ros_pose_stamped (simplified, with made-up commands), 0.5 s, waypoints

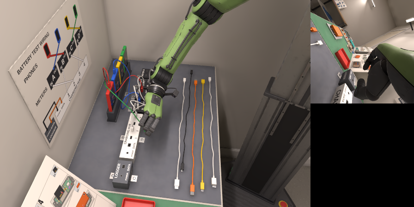R 321 -437 106, 67 -13 -73, 66 57 49, 14, tips 17 27 106, 17 68 108, 6 43 74, -10 41 66. Base. Camera 761 -127 824, -59 -35 -73, -51 86 0
pose: {position: {x: 0.3205, y: -0.4369, z: 0.1064}, orientation: {x: 0.453, y: 0.814, z: 0.111, w: 0.348}}
gripper: {position: 0.0139}
thumb: {thumb_x: 0.0173, thumb_y: 0.0267, thumb_z: 0.1061}
index: {index_x: 0.0174, index_y: 0.0677, index_z: 0.1076}
middle: {middle_x: 0.0063, middle_y: 0.0435, middle_z: 0.0741}
ring: {ring_x: -0.0099, ring_y: 0.0405, ring_z: 0.0658}
base: {forward: 0.0000, left: 0.0000, turn_left: 0.000}

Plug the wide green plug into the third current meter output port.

pose: {position: {x: 0.2858, y: -0.4073, z: 0.0597}, orientation: {x: 0.525, y: 0.810, z: 0.033, w: 0.260}}
gripper: {position: 0.0141}
thumb: {thumb_x: 0.0173, thumb_y: 0.0265, thumb_z: 0.1061}
middle: {middle_x: 0.0063, middle_y: 0.0439, middle_z: 0.0747}
ring: {ring_x: -0.0099, ring_y: 0.0405, ring_z: 0.0659}
